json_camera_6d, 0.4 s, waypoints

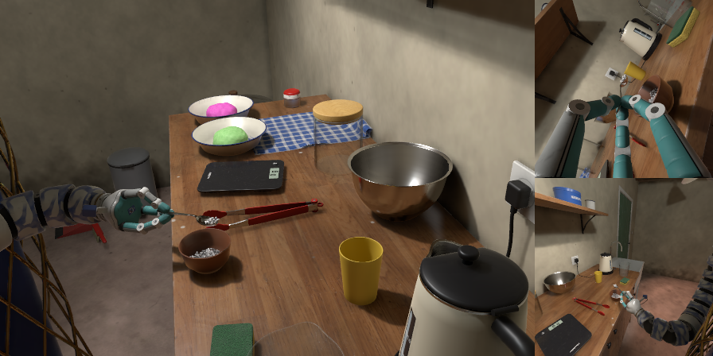R -203 74 958, 89 7 -44, 15 88 46, 0, tips 0 -13 145, 5 0 147, -5 0 147. Camera 594, -8 -88 -46
{"arm": {"position": [-0.203, 0.074, 0.958], "rotation": [-0.419, 0.478, -0.772, 0.154, 0.876, 0.458], "gripper": 0.000, "thumb": [0.000, -0.013, 0.145], "index": [0.005, 0.000, 0.147], "middle": [-0.005, 0.000, 0.147]}}

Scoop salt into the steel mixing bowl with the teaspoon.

{"arm": {"position": [-0.205, 0.073, 0.958], "rotation": [-0.421, 0.478, -0.771, 0.092, 0.868, 0.488], "gripper": 0.008, "thumb": [0.000, -0.002, 0.140], "index": [-0.015, -0.008, 0.134], "middle": [0.015, -0.008, 0.134]}}
